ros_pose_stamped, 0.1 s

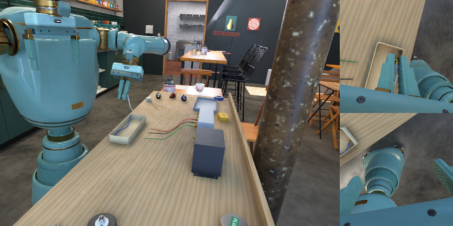R 385 -224 1161, 0 0 -100, 0 -100 0, 110. L 422 -7 1023, 14 -48 -86, -92 -39 7, 7. Base. Camera 947 -591 1255, -45 82 -35, 87 50 5
right_pose: {position: {x: 0.3852, y: -0.2236, z: 1.1611}, orientation: {x: 1.000, y: 0.000, z: 0.001, w: 0.000}}
right_gripper: {position: 0.1100}
left_pose: {position: {x: 0.4223, y: -0.0068, z: 1.0231}, orientation: {x: 0.809, y: -0.527, z: 0.197, w: 0.170}}
left_gripper: {position: 0.0075}
base: {forward: 0.0000, left: 0.0000, turn_left: 0.000}

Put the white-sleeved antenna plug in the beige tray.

right_pose: {position: {x: 0.3850, y: -0.2236, z: 1.1612}, orientation: {x: 1.000, y: 0.000, z: 0.001, w: 0.000}}
left_pose: {position: {x: 0.4241, y: -0.0097, z: 1.0126}, orientation: {x: 0.809, y: -0.527, z: 0.196, w: 0.170}}
left_gripper: {position: 0.0048}
base: {forward: 0.0001, left: 0.0000, turn_left: 0.000}
